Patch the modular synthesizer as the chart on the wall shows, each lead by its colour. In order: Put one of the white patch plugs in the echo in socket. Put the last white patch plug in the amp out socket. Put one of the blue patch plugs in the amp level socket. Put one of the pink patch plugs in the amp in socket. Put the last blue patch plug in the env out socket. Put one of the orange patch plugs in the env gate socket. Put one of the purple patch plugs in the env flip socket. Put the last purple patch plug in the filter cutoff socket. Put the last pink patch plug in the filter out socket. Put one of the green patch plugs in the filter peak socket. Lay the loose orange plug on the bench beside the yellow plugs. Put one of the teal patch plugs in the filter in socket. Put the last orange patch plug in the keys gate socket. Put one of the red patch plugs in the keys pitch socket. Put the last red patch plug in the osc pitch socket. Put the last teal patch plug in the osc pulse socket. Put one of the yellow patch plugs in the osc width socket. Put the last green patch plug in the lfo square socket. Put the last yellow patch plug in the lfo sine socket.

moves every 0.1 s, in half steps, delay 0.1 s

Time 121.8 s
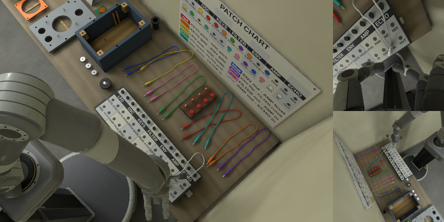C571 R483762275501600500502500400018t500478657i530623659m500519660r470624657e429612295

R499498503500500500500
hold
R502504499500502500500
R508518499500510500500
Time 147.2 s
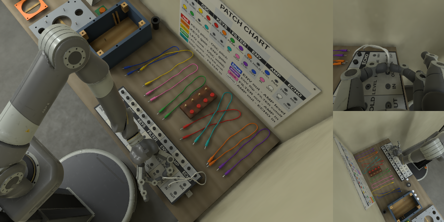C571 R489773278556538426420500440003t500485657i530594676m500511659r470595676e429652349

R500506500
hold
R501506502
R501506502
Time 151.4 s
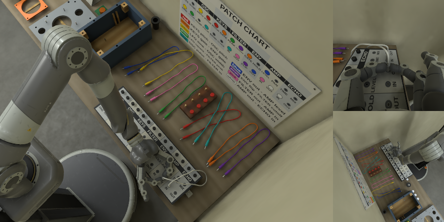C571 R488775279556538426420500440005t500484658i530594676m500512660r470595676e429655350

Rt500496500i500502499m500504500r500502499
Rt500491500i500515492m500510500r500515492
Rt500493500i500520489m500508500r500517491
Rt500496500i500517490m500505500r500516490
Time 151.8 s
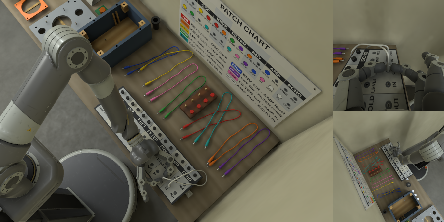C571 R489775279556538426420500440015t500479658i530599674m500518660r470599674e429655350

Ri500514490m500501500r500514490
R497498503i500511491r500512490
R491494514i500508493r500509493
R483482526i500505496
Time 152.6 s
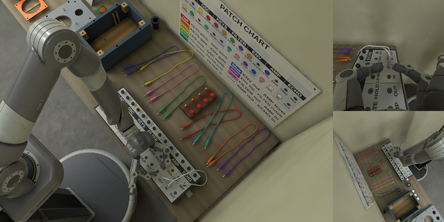C571 R484767286556538427421500439024t500475657i530625657m500522660r470624658e422645350

R492444566534494504500
R490466566547490505500
R489478569552486507500
R487482576556484510500
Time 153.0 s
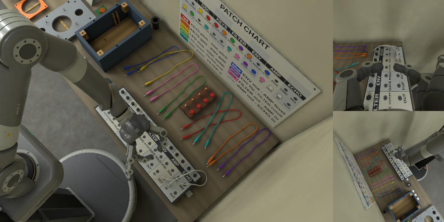C571 R482755301559555441424513436024t500475657i530625657m500522660r470623659e412622336

R485482586556482512500
R484482590555480515500
R485482597553478520500
R483482604552476522500
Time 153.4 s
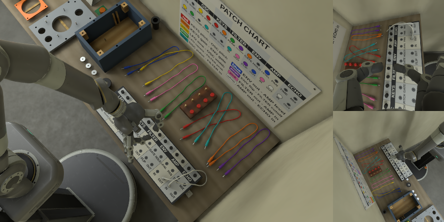C571 R479751320559578477430534436024t500475657i530625657m500522660r470623659e404607316

R484482610549474526500
R484482612543472528500
R488486584529476523500e489500504
R493490552517484515500e481504529
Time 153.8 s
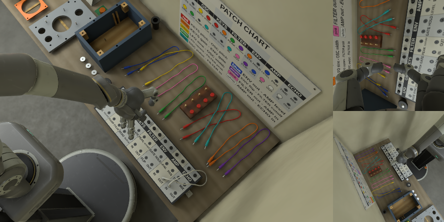C571 R475747345544588516435544438024t500475657i530625657m500522660r470623659e401602305

R492492540509488512500e488504524
R498490538508488510500e499504513
R499494530508490510500e506506509
R498496533508490510500
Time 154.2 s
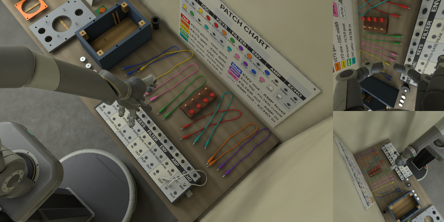C571 R473745355533590529438543435024t500475657i530625657m500522660r470623659e399603311

R494494535508490510500
R492492555510482513500
R489490597511468523500
R485504620507460534500
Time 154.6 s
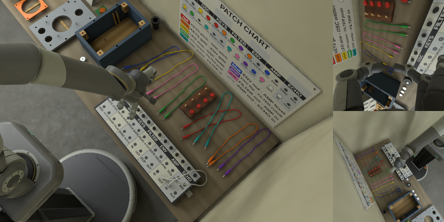C571 R471744365522590537441543432024t500475657i530625657m500522660r470623659e401604313

R486528615498458538500
R485550597491458538500
R485566577486464536500e588596564
R487574563482468531500e600602544
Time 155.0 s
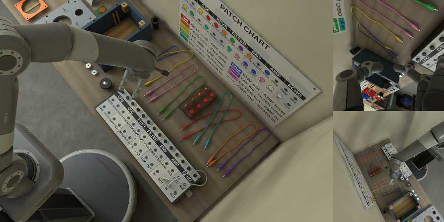C571 R467749389485592537455527415024t500475657i530625657m500522660r470623659e413618330

R491570553483474526500e585604539
R490566551482478520500e561606545
R488564550481478516500e542614552
R489562548480480514500
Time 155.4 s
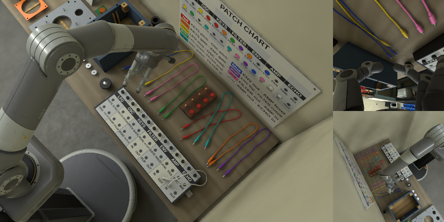C571 R464765402460590517471505404024t500475657i530625657m500522660r470623659e430642341

R490562545480484510500
R490546534487488505500
R493520516
hold
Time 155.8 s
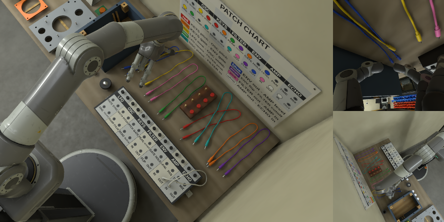C571 R461776410452588499483490402024t500475657i530625657m500522660r470623659e434667351

R502496499
R501498502500500500500
R501500502
hold
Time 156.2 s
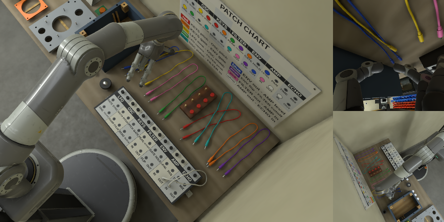C571 R461777411452587498484489402024t500475657i530625657m500522660r470623659e434668352

hold
R494516500500506500500
R486532501499512498500
R483542500499512498500
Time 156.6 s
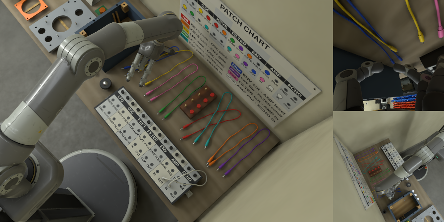C571 R461779411452587499483489402024t500475657i530625657m500522660r470623659e434668352

R487542501502510499500
R492536501502506499500
R496524500
R498516501
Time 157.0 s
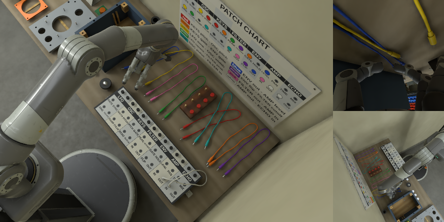C571 R458788411452588502476489404024t500475657i530625657m500522660r470623659e434670353

R500512500
hold
R499504498t500500501
hold
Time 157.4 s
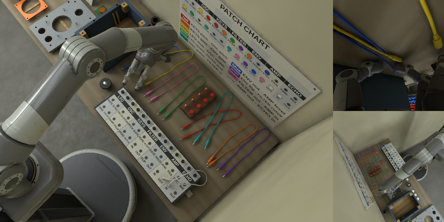C571 R457790412452588503476490404023t500476657i530625657m500522660r470623659e434672353

hold
hold
Rt500504501m500495500
hold
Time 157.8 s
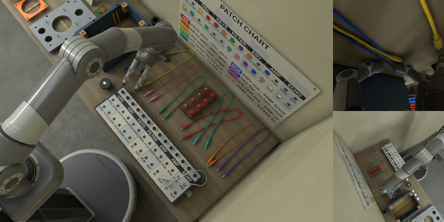C571 R457790412453588503475490404023t500476657i530625657m500522660r470623659e434671353

Rt500504501m500495500
Rt500503501m500495500
Rt500503500m500495500
Rt500503500m500495500
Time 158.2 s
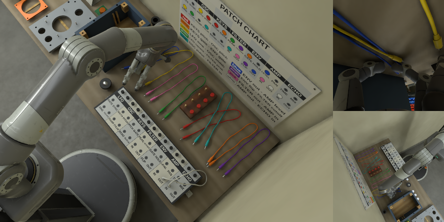C571 R457790412453588503475490404013t500480658i530625657m500516660r470623659e434671353

Rt500503500m500495500
Rt500503501m500495500
Rt500504501m500495500
Rt500504500
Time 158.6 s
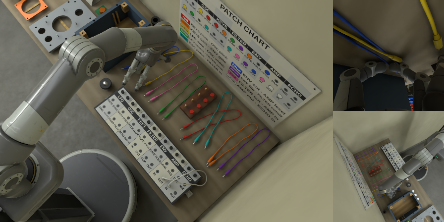C571 R457790412453588503475490404004t500483657i530625657m500510660r470623659e434672353

Rt500504500m500495500
Rt500504500m500495500
Rt500504500
Rt500505500
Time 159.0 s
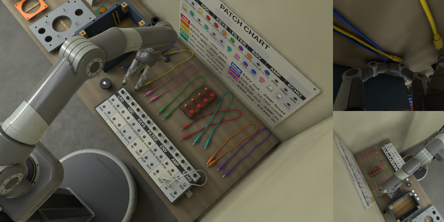C571 R457790412453588503475490404000t500487658i530625657m500506661r470623659e434672353

Rt500502499m500494497r500501499
Rt500506496i500494505m500487492r500498501
Rt500511493i500493506m500480487r500495505
Rt500512492i500492506m500479485r500492506
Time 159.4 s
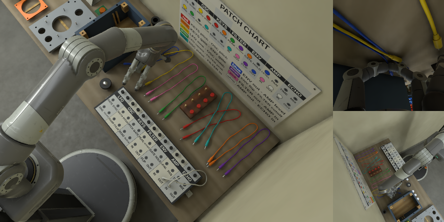C571 R457790412453588503475490404000t500488658i530623658m500506662r470621660e434672353

R499502498i500492506r500493505
R499498498i500492506r500492506
R499490498i500492505r500492505
R500480500i500492505r500492505
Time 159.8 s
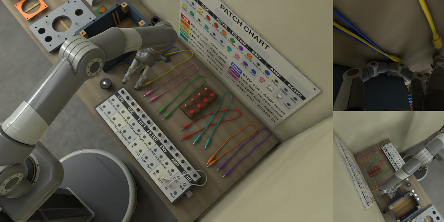C571 R457790411453588502475489404000t500488658i530616664m500506662r470612667e434671353

R500470500i500492505
R500462500t500509494i500492505m500484489r500494503
R500462500t500506496i500492505m500489493r500494503
R500462500i500492504r500495503
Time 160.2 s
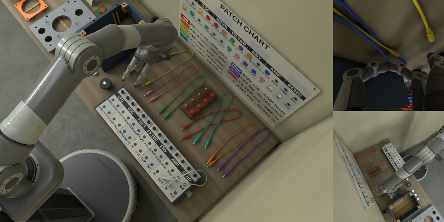C571 R457784411453588503475490404000t500488658i530605671m500506662r470604672e433667352

R500472500i500493504r500495502
Ri500494503r500497501
hold
R500500500r500498501
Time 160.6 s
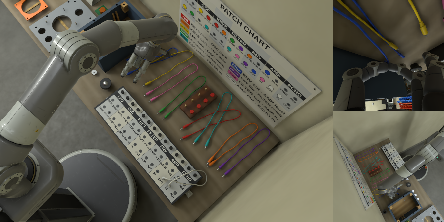C571 R457778411453588503475490404000t500488658i530597675m500506662r470597675e432663352

hold
R490496497
R475492493
R456484487497500497500
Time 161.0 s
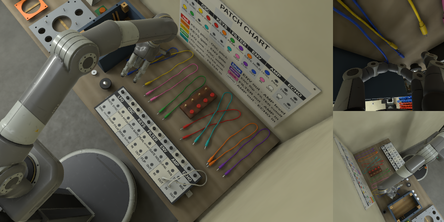C571 R457778411452588502475489404000t500488658i530595677m500506662r470595676e431662352

R444476484493498494500
R451454485490494487500m500488492
R471426488485490478500t500508495m500486491
R484406481482486471500t500509494m500484489e422420494
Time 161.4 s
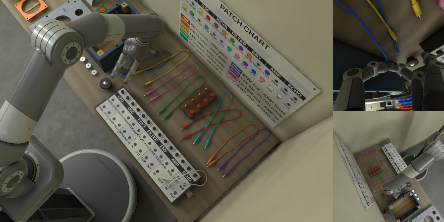C571 R446772408457590498477487404000t500488658i530595677m500506662r470595676e422649352

R484402465483482468500t500510494m500482488
R480424444487480468500t500511493m500481487
R474462424490478470500t500512492m500479485
R470490415491478471500
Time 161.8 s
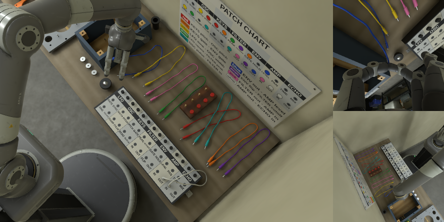C571 R443753400480597485485482403000t500488658i530595677m500506662r470595676e404630348

R471500412496476474500
R470500409499476475500
R469498407502476478500
R472498408504476479500
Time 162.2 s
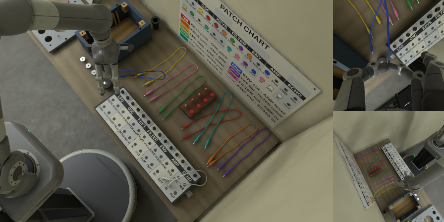C571 R436752380503598481498481402000t500488658i530595677m500506662r470595676e389616338

R472500408508478482500
R474500418509480486500
R480498433511484489500
R486508454509490494500t500511493m500481487r500499500
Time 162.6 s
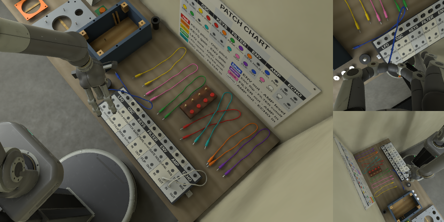C571 R431752363518598489511486402000t500488658i530595677m500506662r470595676e380605323

R494528474503496497500t500510494i500499500m500483488
R510544492t500506496i500498500m500488492r500498500
R525554503i500499500m500489493r500499500
R542558507t500507496i500501500m500488492r500501500
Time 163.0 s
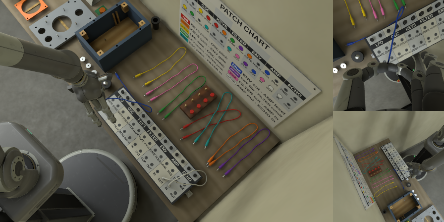C571 R429757354523597495517491402000t500488658i530593677m500506662r470593677e379605323

R555556508t500508495m500486491
R551550510t500509494m500484489
R535542506t500510494m500482488
R519528503t500511493m500481487
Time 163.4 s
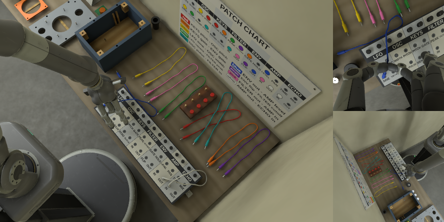C571 R440770356523597494517490402000t500488658i530594677m500506662r470594677e389614336

R507512501t500512492m500479485
Rt500511493m500481487
Rt500508495i500499500m500486491r500499500
Rt500506496m500489493
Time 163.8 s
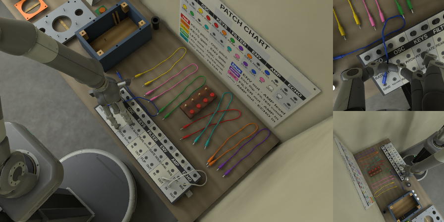C571 R442774357523597495517491402000t500488658i530594677m500506662r470594677e392617339

hold
Ri500501500r500501500
hold
Rt500505497i500504498m500491494r500504498
Rt500500498i500515492m500500496r500515492
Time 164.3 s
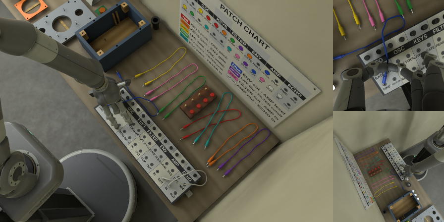C571 R442774357523597495517491402000t500488658i530594677m500506662r470594677e391617339

Rt500494500i500517491m500509498r500524485
Rt500492500i500521487m500512499r500521486
Ri500515489m500511500r500515489
Ri500510492r500509493
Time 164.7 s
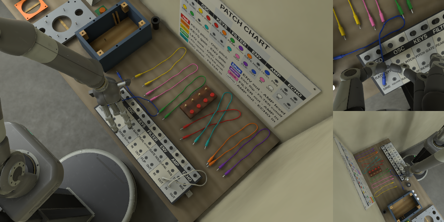C571 R442774357523597495517491402009t500482658i530616665m500515660r470617662e391617339

Rt500498500i500505496
Ri500505496
R500488500i500504496r500501499
R500464500e497474465
